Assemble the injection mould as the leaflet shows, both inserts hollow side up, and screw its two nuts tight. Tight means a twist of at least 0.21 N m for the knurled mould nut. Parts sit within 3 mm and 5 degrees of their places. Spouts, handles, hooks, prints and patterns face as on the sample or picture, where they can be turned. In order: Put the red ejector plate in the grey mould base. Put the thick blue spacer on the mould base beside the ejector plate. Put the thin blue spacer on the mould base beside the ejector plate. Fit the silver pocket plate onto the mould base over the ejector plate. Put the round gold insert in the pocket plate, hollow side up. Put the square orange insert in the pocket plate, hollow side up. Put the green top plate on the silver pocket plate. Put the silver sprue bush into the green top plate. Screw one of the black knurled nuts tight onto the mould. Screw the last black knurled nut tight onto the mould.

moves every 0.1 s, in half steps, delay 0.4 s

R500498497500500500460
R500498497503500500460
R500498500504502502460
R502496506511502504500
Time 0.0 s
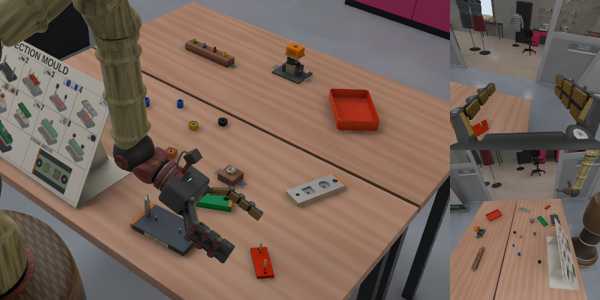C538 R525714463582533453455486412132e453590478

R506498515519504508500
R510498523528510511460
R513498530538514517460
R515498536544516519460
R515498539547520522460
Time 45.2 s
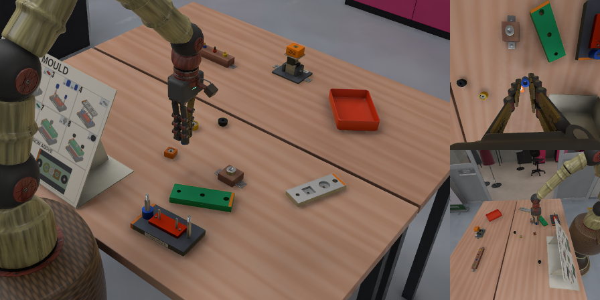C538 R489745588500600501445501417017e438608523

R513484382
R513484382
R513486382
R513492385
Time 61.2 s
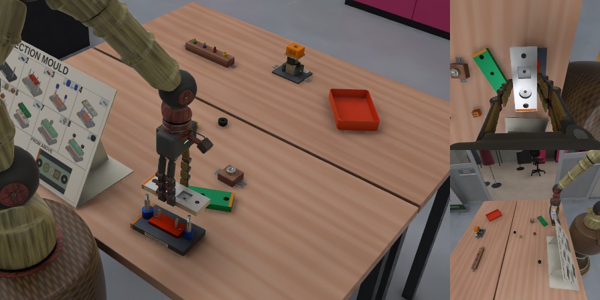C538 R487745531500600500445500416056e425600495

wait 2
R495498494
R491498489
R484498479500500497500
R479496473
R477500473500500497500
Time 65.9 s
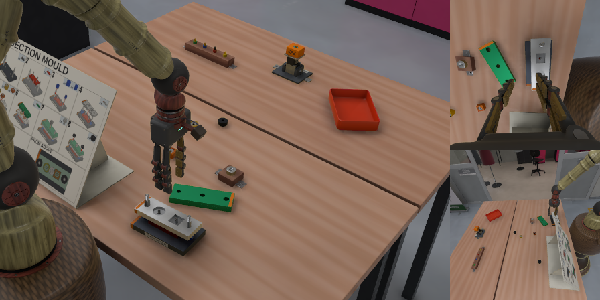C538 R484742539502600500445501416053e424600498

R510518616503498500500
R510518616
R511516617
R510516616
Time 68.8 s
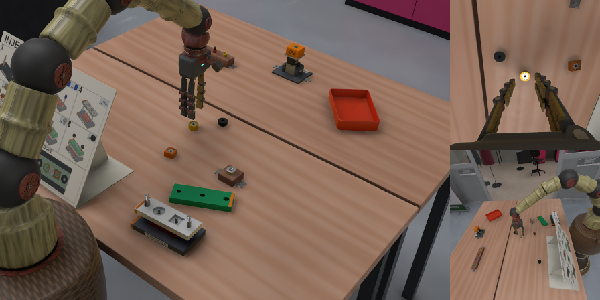C538 R493756637500600500446500416048e447634557

R499504496
R499514496
R499532496
R500542497498498501500
R500542497
R502532499
R499518496
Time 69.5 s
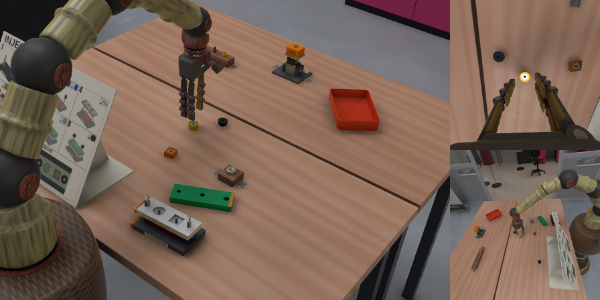C538 R493757636500600500446500416048e447635557

R498506497
R498500497
hold
R500498497502500499460
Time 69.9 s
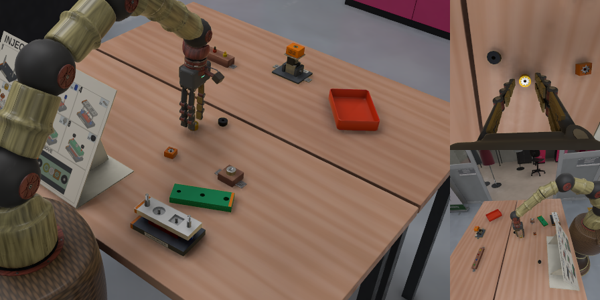C538 R493766637500600499447499415048e449639560

R500496497502500499460
R500494497501500502460
hold
R500496497500500500500
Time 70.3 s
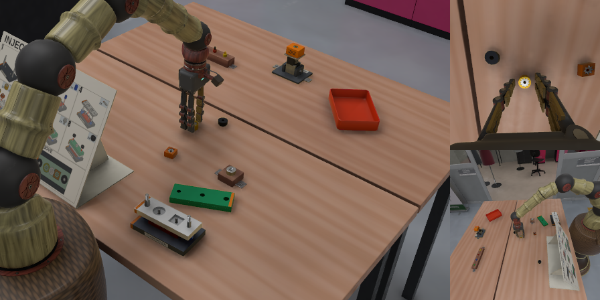C538 R493767637500600499447499415048e449640560

R498498497500500500460
R498496497500500500463
hold
hold
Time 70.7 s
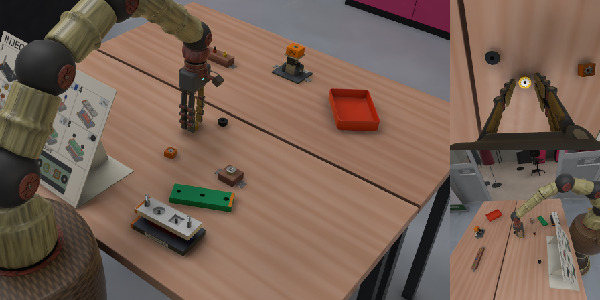C538 R493767637499600500447500415044e449640560

hold
hold
hold
hold
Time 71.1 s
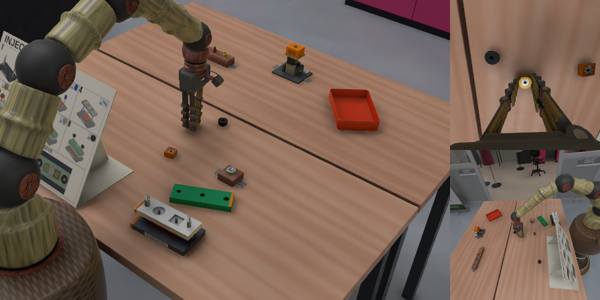C538 R493768637500600499447499415029e449640560

hold
R500492497
R500486497
R499470496
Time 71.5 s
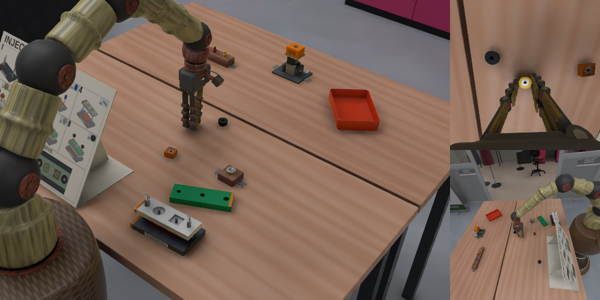C538 R493767637500600500447499415028e449640560

R497458490
R497444472
R494442452
R490446427
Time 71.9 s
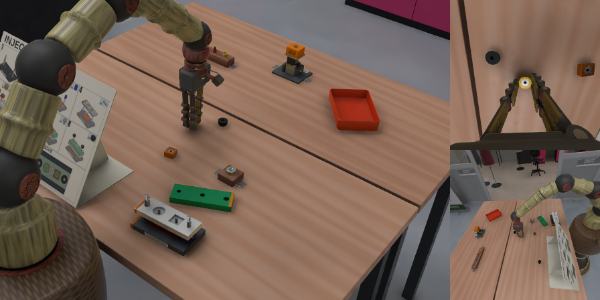C538 R493767637500600500447499415028e449640560

R485458408
R484468394
R483472389
R485476388498502501500
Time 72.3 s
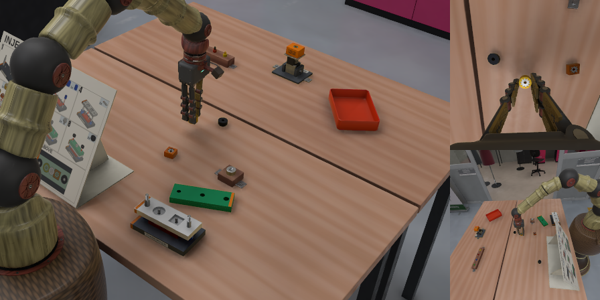C538 R492757632500600500447500415028e447632554

R484478387
R484478387
R484478387
R484476387
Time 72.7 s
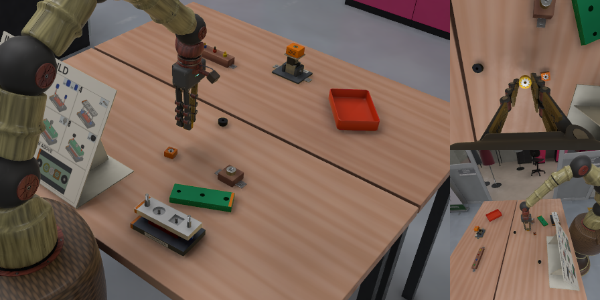C538 R489751612500600501447501415028e442620540

R484476387
R484478387
R484478387
R484478387
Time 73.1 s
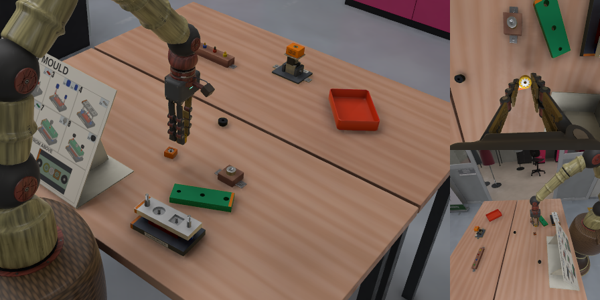C538 R486747589500600501446500416028e437610525

R484478387
R484482387
R485486388497502500500
R485494395
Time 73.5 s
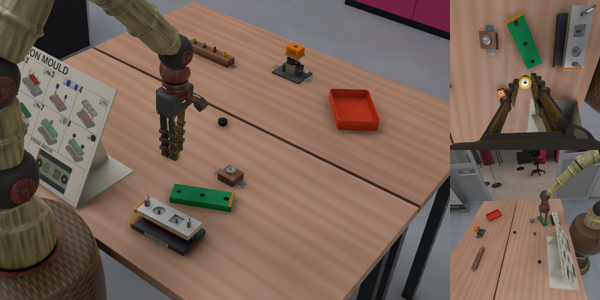C538 R483743567500600501446500416028e430603510

R487502407
R491510432
R497512457498500501500
R500510480
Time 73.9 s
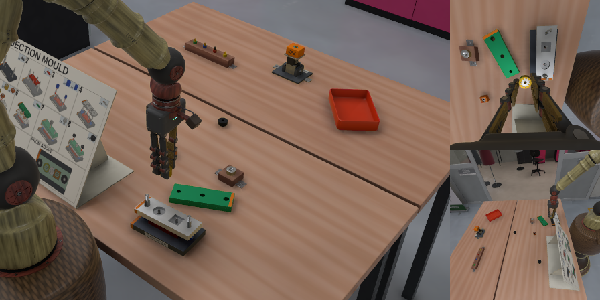C538 R480740547500600501446501416028e420599496

R500506493
R498502497
hold
hold
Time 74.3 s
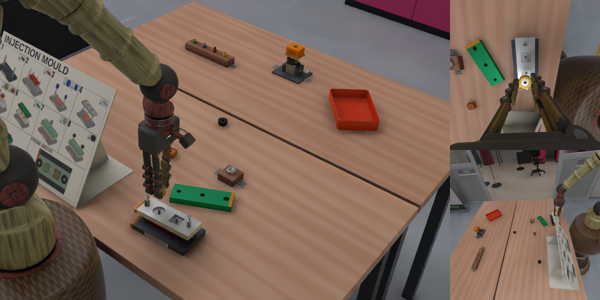C538 R477741530500600500445500416028e416598490

R500496497
hold
hold
hold
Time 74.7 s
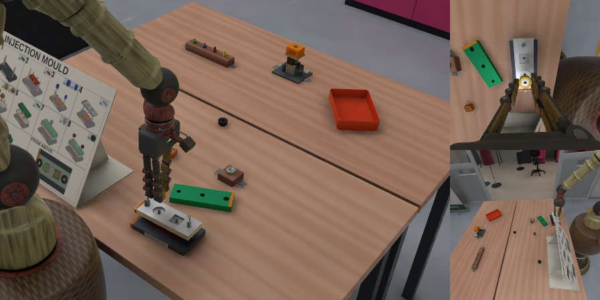C538 R477743529500600500445499416028e416599491

R499498498
hold
R500498497
hold
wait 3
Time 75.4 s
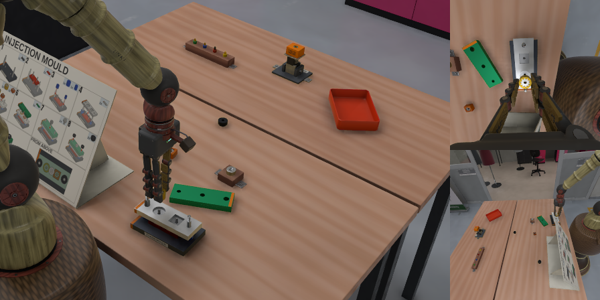C538 R477743529500600500445499416028e416599491

hold
R497504500
R497512500
R497528500
R497538500500500497500
R497540500
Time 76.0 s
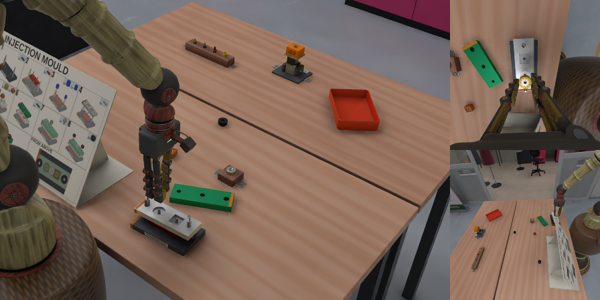C538 R477743529500600500445500416028e417599491

R498532497
R499524496500500500500
R499520496
R499518498
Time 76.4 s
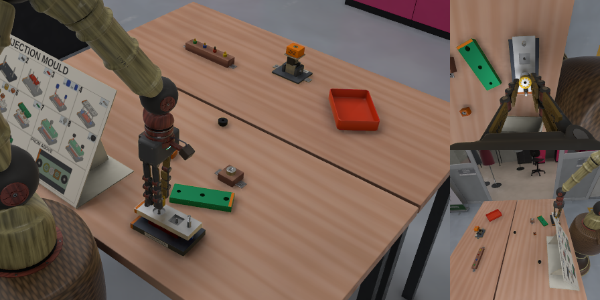C538 R477750529500600499445500416028e420600493

R499514498
R499510498
R499512498
hold
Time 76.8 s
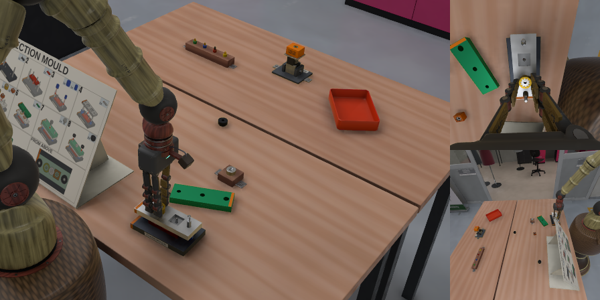C538 R477755529500600499445500416028e425602496

hold
hold
hold
hold
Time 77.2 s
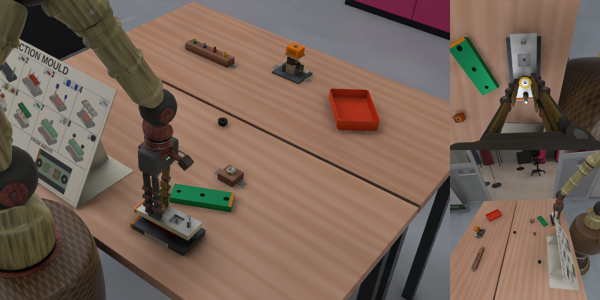C538 R477756529500600499445500416028e426603497

R499506498
R499500498500500500516
R499498498
hold
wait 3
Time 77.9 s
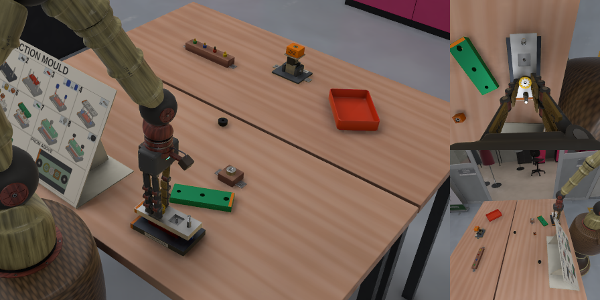C538 R477756529500600499445499416028e426603497

hold
hold
hold
hold
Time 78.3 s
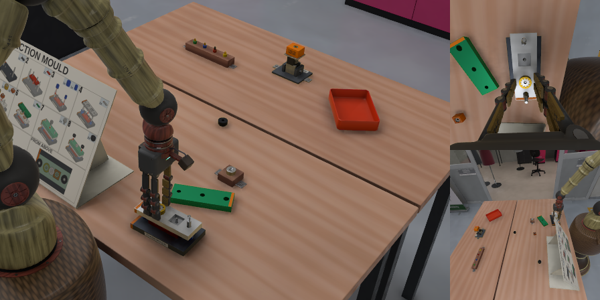C538 R477756529500600499445499416044e426603497

R500490497
R499480498
R500462500500502500500
R498448504500504500503
R499442521500514500500
R500448543500524500500
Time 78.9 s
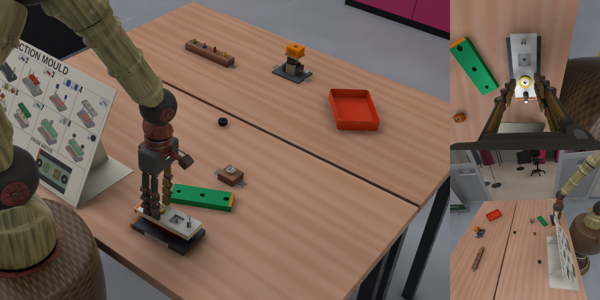C538 R477755529500600499445500416044e425602497

R503466570500540500500
R503486593500552500500
R503502606502560499500
R501510610503564500500
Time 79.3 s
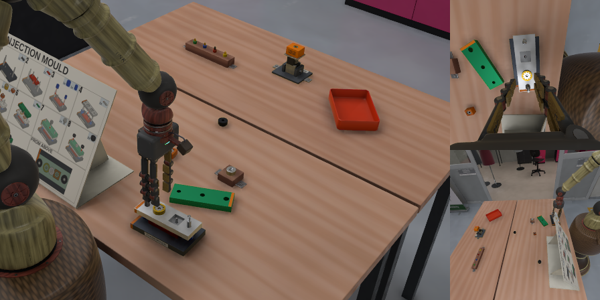C538 R477745532501600499440500420044e419600493

R501518610503564500500
R501522610503564500500
R501526610503562498500
R501528610503562498500
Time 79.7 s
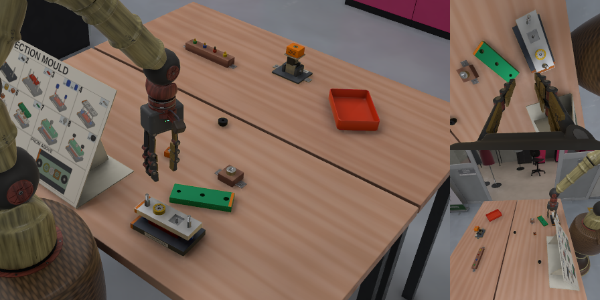C538 R477743552501600498415500447047e422600500

R501528607504562499500
R503528606504562499500
R502524594504556499500
R502520579503548500500
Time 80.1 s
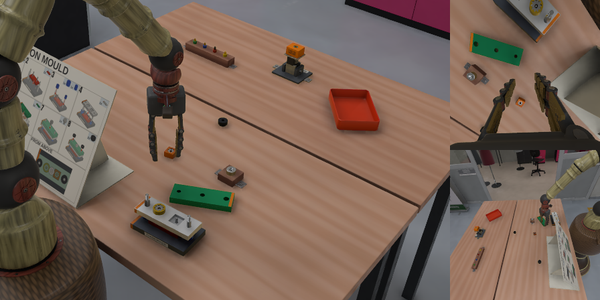C538 R477748575501600498401500489047e430605515

R502512552503532500500
R502506529502518499500
R500500510502508499500
hold
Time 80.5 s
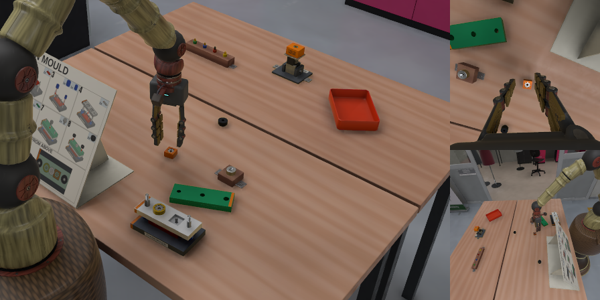C538 R478754596500600499405501530047e435613530

hold
R500498497
hold
hold
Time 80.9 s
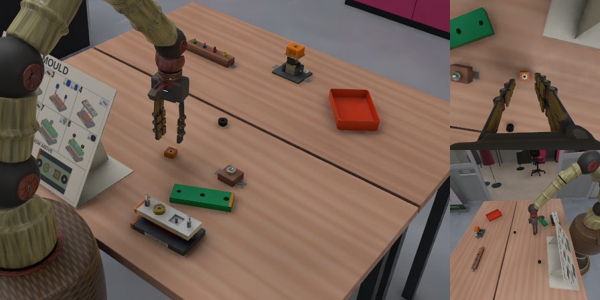C538 R478756602500600499409501542047e437616536

hold
hold
hold
hold
hold
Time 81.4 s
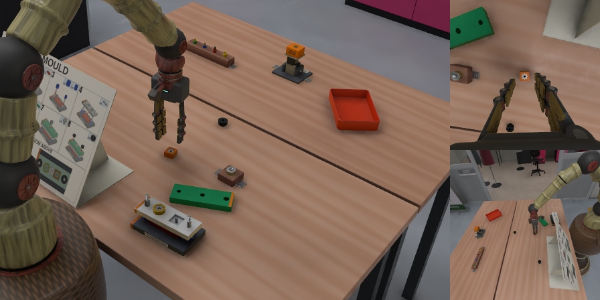C538 R478756602500600499409501541047e437616536

hold
R500504497
R500514497
R502532496501500502500
R502542496
R499544496
R499532498
R498518497
